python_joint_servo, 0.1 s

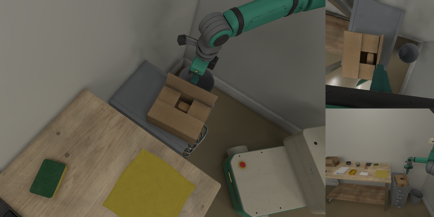R joints 99 80 -104 108 76 -80 49, 410 -390 807, 0 0 -100, -60 -80 0, 0. Camera 667 23 1572, -14 -37 -92, -98 17 8
arm.servo_j([1.728, 1.404, -1.818, 1.891, 1.329, -1.391, 0.849])
arm.gripper.move(0.000)

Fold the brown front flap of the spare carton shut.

arm.servo_j([1.753, 1.389, -1.842, 1.860, 1.316, -1.368, 0.802])
arm.gripper.move(0.001)
